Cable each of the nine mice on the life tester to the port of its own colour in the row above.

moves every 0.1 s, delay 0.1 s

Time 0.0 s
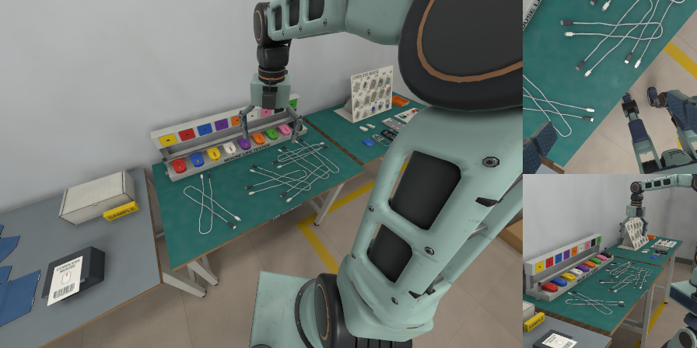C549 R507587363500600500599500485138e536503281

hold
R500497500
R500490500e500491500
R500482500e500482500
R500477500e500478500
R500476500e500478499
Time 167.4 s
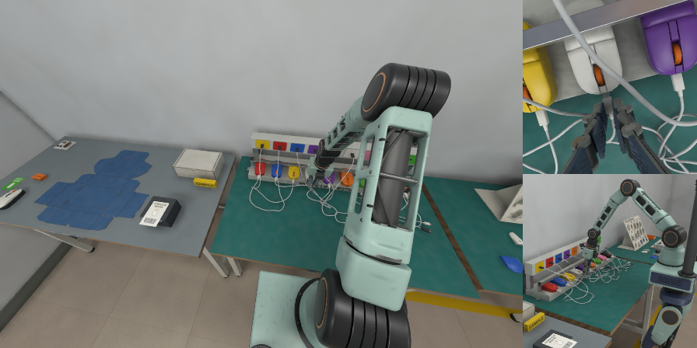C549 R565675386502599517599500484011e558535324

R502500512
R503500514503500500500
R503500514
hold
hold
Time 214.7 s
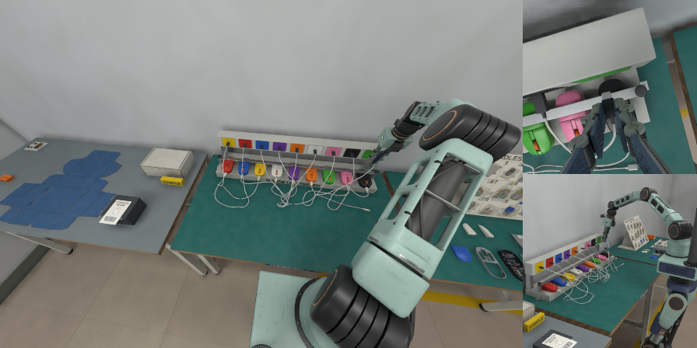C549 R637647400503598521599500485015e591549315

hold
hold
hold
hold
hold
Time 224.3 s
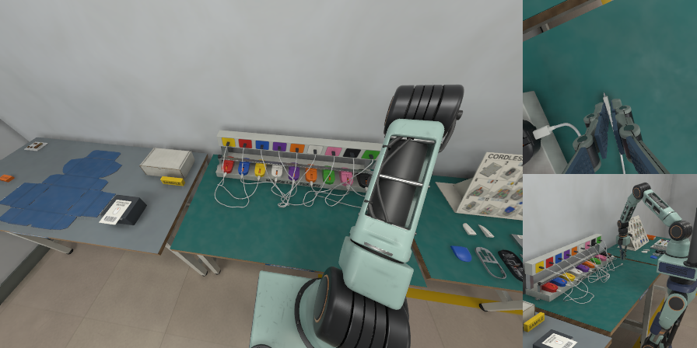C549 R630677356517598495473500404008e572543324

R504517495500501500500
R502514497
R501511500
R502505505
R503501507
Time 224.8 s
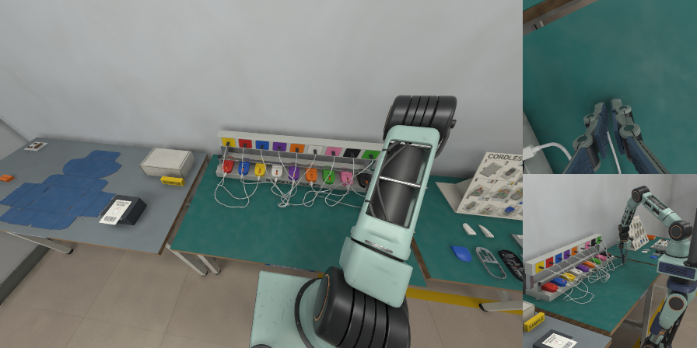C549 R631684355517598495472500404007e574548325

R503502508
R503504508
R502506507500501500500
R501507505
R500507502500500500500
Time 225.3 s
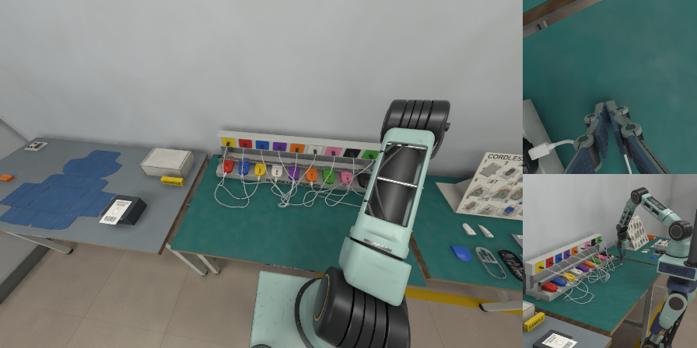C549 R633685360516599495471500404007e575550327

R500505499
hold
hold
R500500500
R499498500500500500515
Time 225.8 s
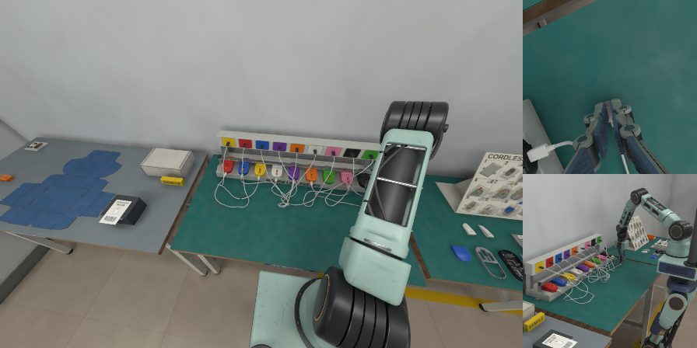C549 R632685359516599495471500404008e575551327

R494497503
R489498505
R492502504
R497505502499500500487
R500504500
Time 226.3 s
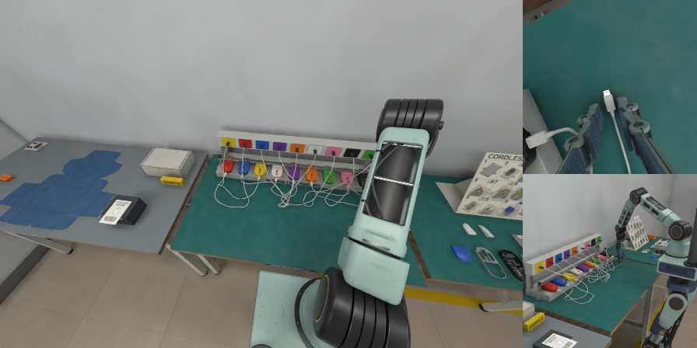C549 R629685361517598495471500404022e573551328

R500503500500500500500
R500504500
R500507500
R500507499
hold
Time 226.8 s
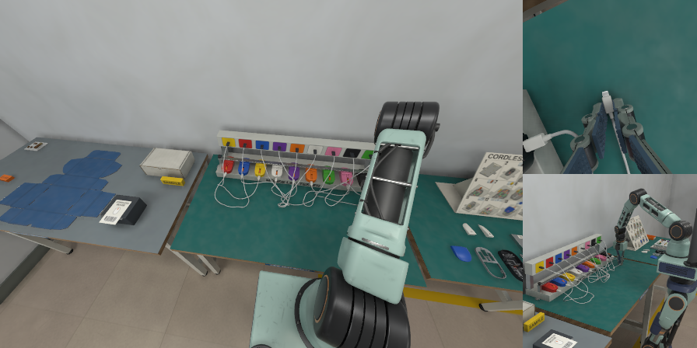C549 R630687361517598495471500404012e573552328

R500504499
R500503499500500500494
R500503499500500500494
R500503499500500500494
hold
hold
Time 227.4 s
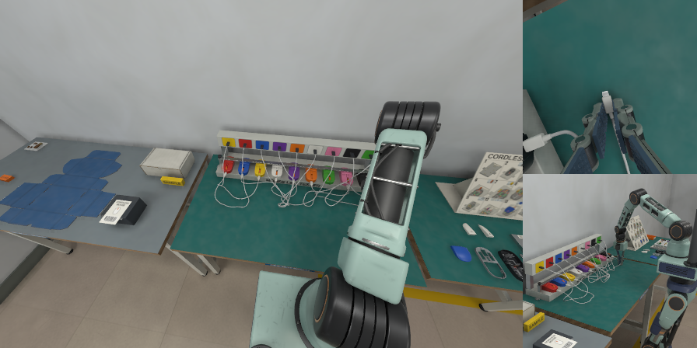C549 R629687361517598496471501404011e573551328

hold
R499498495
R497492490
R492487480
R485485469
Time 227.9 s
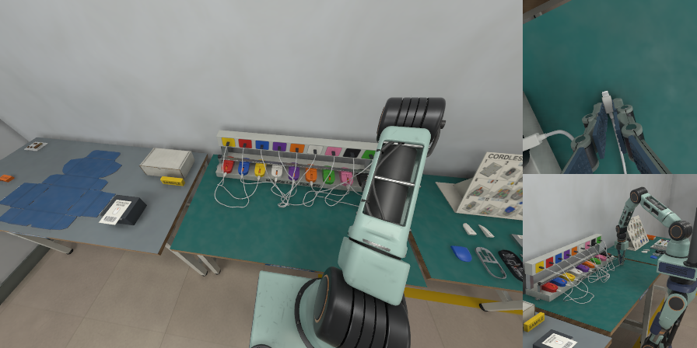C549 R628684356517598496471501404011e572547326

R475488461
R467491457
R459493458499498500500
R453492463498495500500
R450489473498490501500
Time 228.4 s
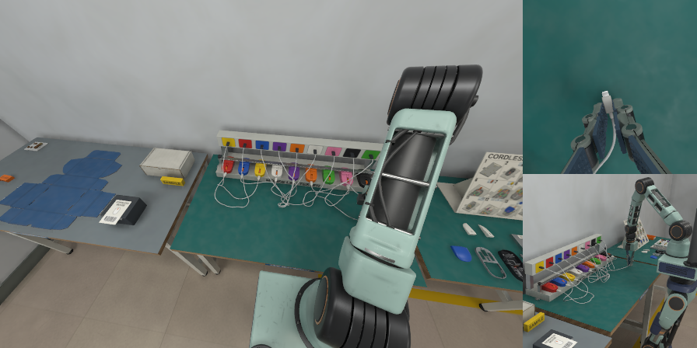C549 R609678335518598497475501403011e563531318

R449486484499484501500
R458484499499476501500
R470483512499470500500
R479482521499467501500
R484482525500467501500
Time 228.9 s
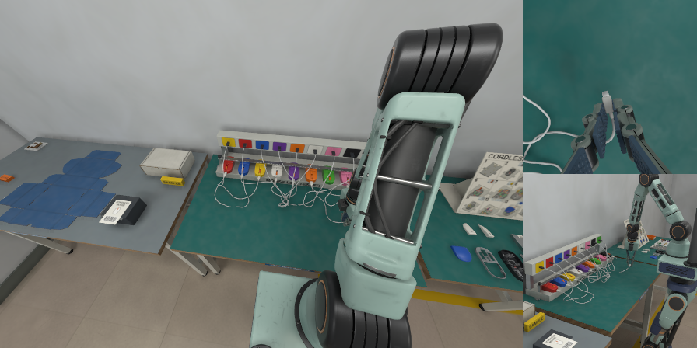C549 R588669336517598503521500402011e552520310

R486483527501467501500
R487484528501467500500
R490486532500467500500
R494488536500467500500
R500492540500467501500
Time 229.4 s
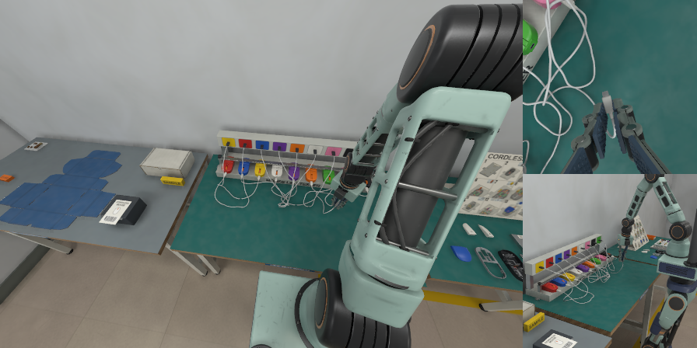C549 R582661353512598512575499433011e556516304

R504494544501467501500e535511500
R505495544501468501500
R505497542501471501500
R504504539501479500500
R504512532501489500500
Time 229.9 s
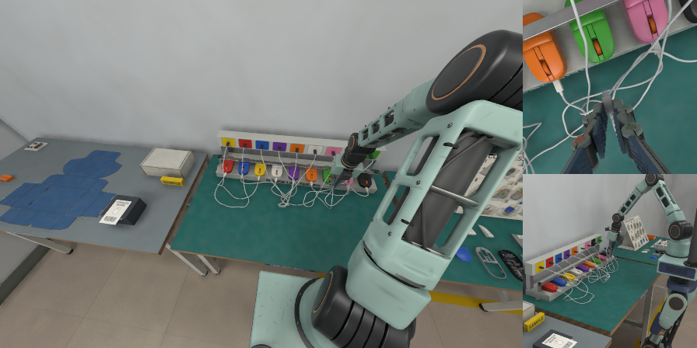C549 R585660375503599516598500482011e572525307

R502520521
R501525509
R501527502
R502525499
R503518497
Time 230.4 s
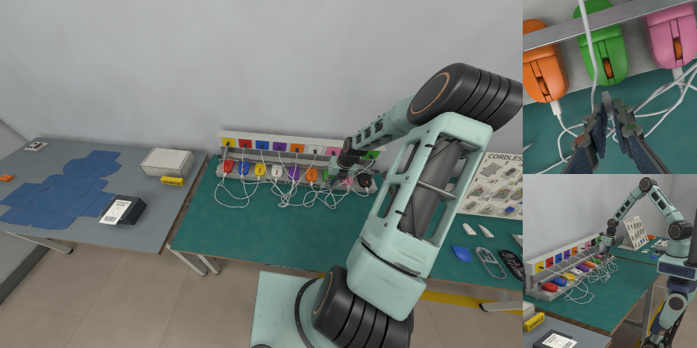C549 R586673381502599517599500486011e575535316

R505511497
hold
hold
R500500500
hold
hold
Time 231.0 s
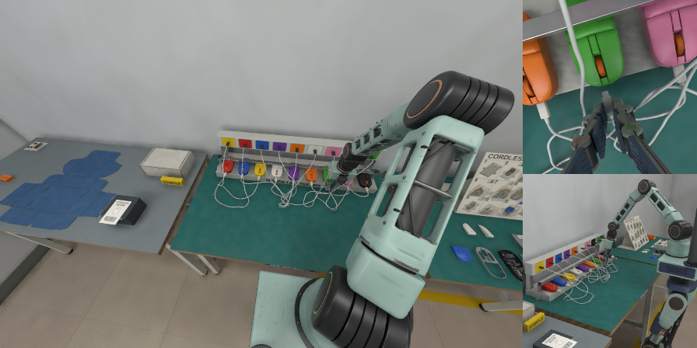C549 R587676380502599517599500485011e576536316

R502500500
R504500502
R504500504
R502501506
R501501507501500500500
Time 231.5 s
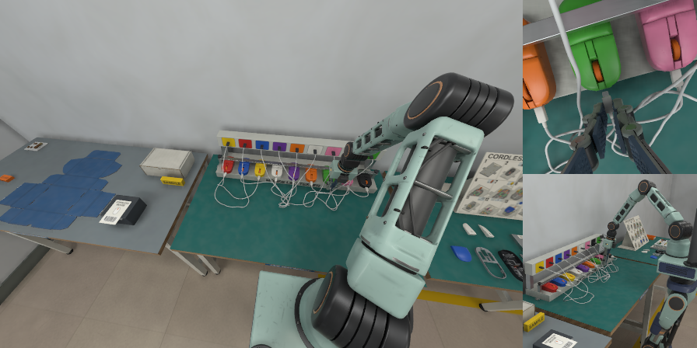C549 R589676382502599517599500485011e577538317

R501500509
R501500510502500500500
R501500513
R502500516503500499500
R502500518
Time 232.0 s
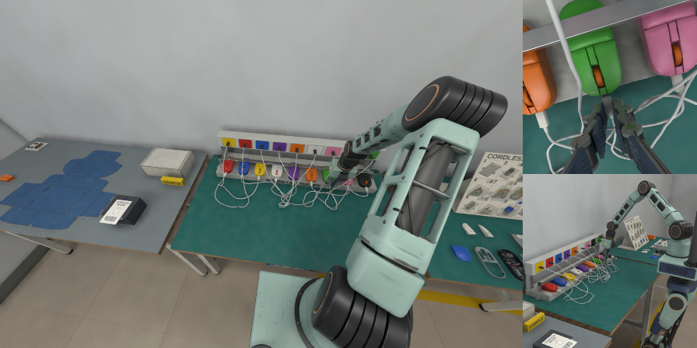C549 R589676384502599517599500485011e577539319

hold
hold
R501500510
R500500506503500500500
R500500502502500500500
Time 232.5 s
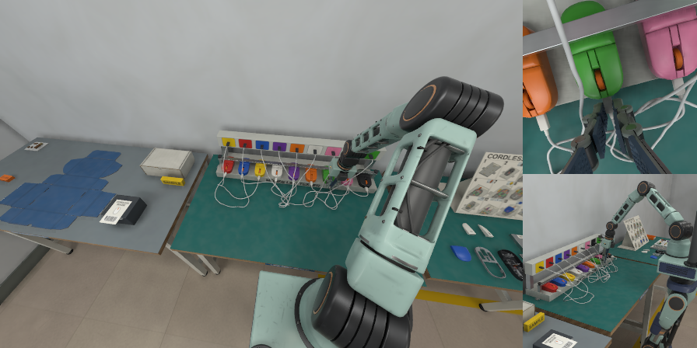C549 R589676384502599517599500485011e577539318

R499500498501500500500
R499500498500500500500
R499500498
hold
hold
R499500498500500500511
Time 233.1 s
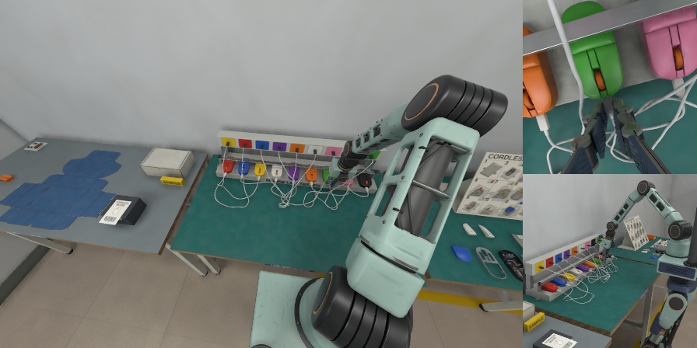C549 R589676383503598518599500485011e577538317

hold
hold
hold
R500497499
R500490499
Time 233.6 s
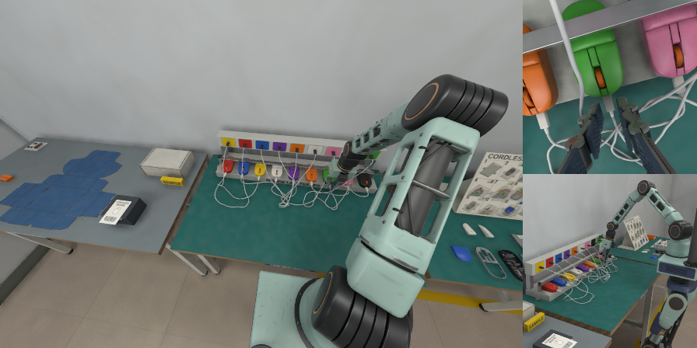C549 R588676383503598518599500485022e576538317

R500479499
R500468499
R499462496
R498461491
R496462480
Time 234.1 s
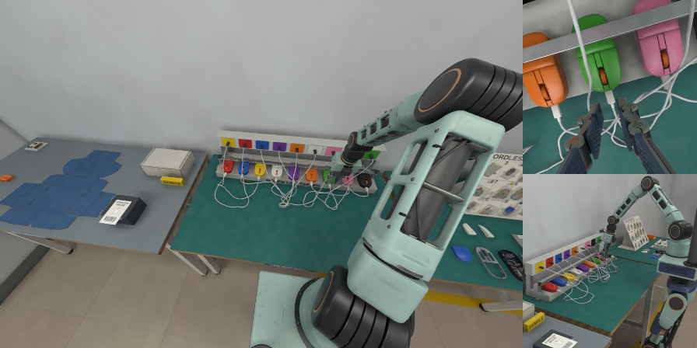C549 R588661381503598518599500485022e574527308

R492465466499499500500
R489469456499499500540
R487474452499500500540
R486479453499500500540
R486483456499500501540
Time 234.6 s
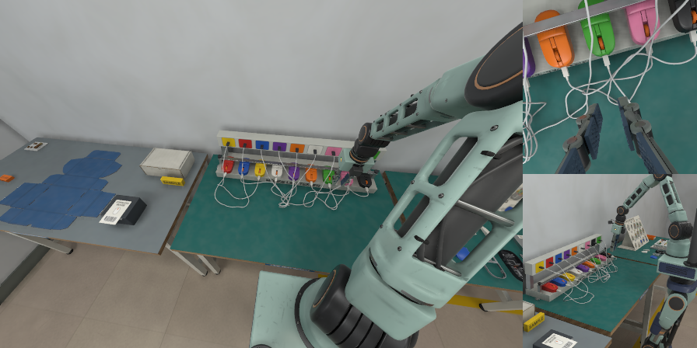C549 R583644361503598518599499486036e565510288

R489487463499500501538
R493492476
R495496487
hold
hold
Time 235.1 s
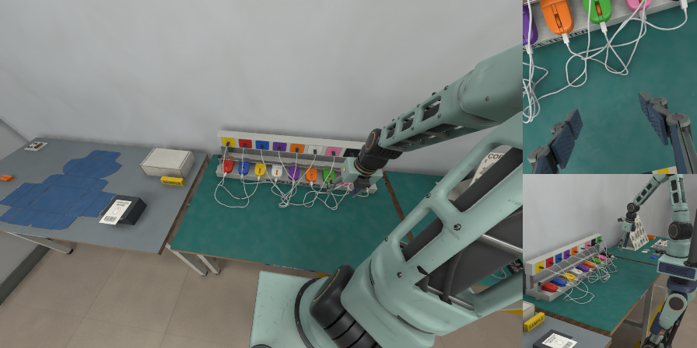C549 R578638347503598517599500486080e559505278

hold
hold
R500500500
hold
hold
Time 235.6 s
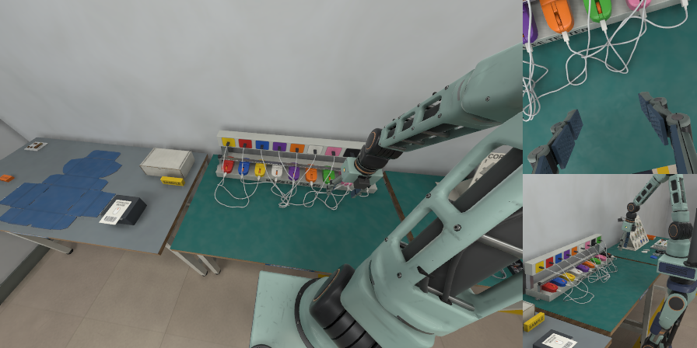C549 R578638347502599517599500486080e559505278

hold
hold
hold
hold
hold
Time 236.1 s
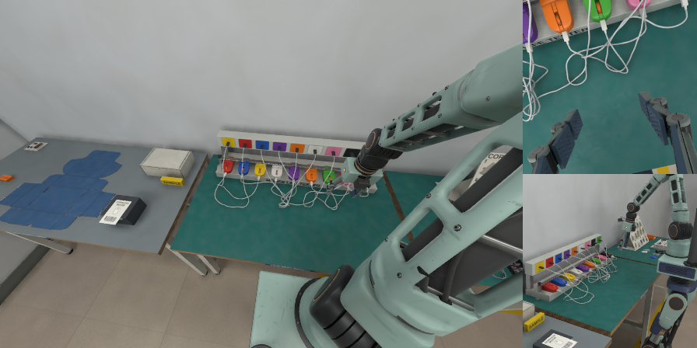C549 R578638347502599517599500486080e559505278

done
